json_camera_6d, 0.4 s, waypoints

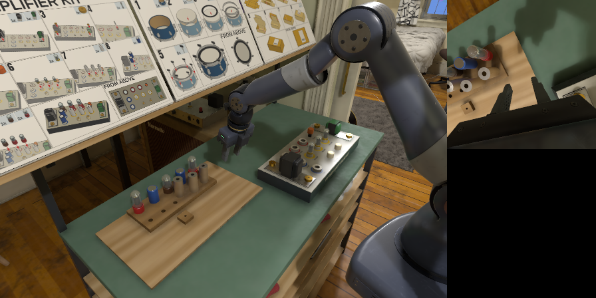R 24 17 953, -15 70 70, 77 -36 53, 42. Base. Camera 647, -2 -84 -54
{"arm": {"position": [0.024, 0.017, 0.953], "rotation": [-0.625, -0.613, 0.483, 0.766, -0.363, 0.530], "gripper": 0.042}, "base": [0.000, 0.000, 0.000]}

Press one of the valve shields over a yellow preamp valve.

{"arm": {"position": [-0.070, 0.037, 0.944], "rotation": [-0.703, -0.559, 0.441, 0.694, -0.403, 0.596], "gripper": 0.042}, "base": [0.000, 0.000, 0.000]}
